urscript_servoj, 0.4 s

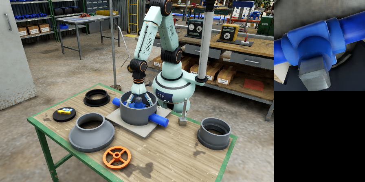R joints 1 13 128 7 26 -51, 356 9 96, 4 5 -100, 73 69 6, 142, tips 0 -106 128, 80 47 142, -82 47 141. Torso joints 143. Base. Camera 1130 576 732, -70 -52 -49, -61 80 1
servoj([0.0126, 0.2226, 2.2319, 0.1286, 0.4515, -0.8846])
rq_move(0)
set_thumb([0.000, -0.106, 0.128])
set_index([0.080, 0.047, 0.142])
set_middle([-0.082, 0.047, 0.141])
set_torso([0.143])
set_base([0.000, 0.000, 0.0000])

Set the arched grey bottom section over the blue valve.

servoj([0.0099, 0.2258, 2.2323, 0.1174, 0.4500, -0.8714])
set_thumb([0.000, -0.086, 0.144])
set_index([0.064, 0.037, 0.147])
set_middle([-0.065, 0.037, 0.147])
set_base([0.000, 0.000, -0.0001])
